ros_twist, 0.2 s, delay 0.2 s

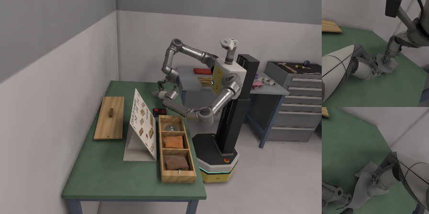R 588 -97 51, 0 -1 -100, 64 -77 0, 0, tips 17 39 135, 19 56 136, 7 48 68, -11 47 61. L 561 -6 54, -35 -74 -58, -90 43 0, 0, tips 17 -42 135, 18 -58 136, 7 -48 68, -11 -47 60. Base. Camera 828 1554 866, -13 -85 -51, -99 11 7

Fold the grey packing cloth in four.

right_twist: {linear: {x: 0.000, y: 0.000, z: 0.000}, angular: {x: 0.00, y: 0.00, z: 0.00}}
right_gripper: {position: 0.018}
right_thumb: {thumb_x: 0.001, thumb_y: -0.011, thumb_z: -0.002}
right_index: {index_x: -0.002, index_y: 0.019, index_z: -0.003}
right_middle: {middle_x: 0.000, middle_y: -0.011, middle_z: -0.002}
right_ring: {ring_x: 0.000, ring_y: 0.002, ring_z: 0.004}
left_twist: {linear: {x: 0.000, y: 0.000, z: 0.000}, angular: {x: 0.00, y: 0.00, z: 0.00}}
left_gripper: {position: 0.000}
left_thumb: {thumb_x: 0.000, thumb_y: 0.000, thumb_z: 0.000}
left_index: {index_x: 0.000, index_y: 0.000, index_z: 0.000}
left_middle: {middle_x: 0.000, middle_y: 0.000, middle_z: 0.000}
left_ring: {ring_x: 0.000, ring_y: 0.000, ring_z: 0.000}
cmd_vel: {linear: {x: 0.000, y: 0.000}, angular: {z: 0.00}}
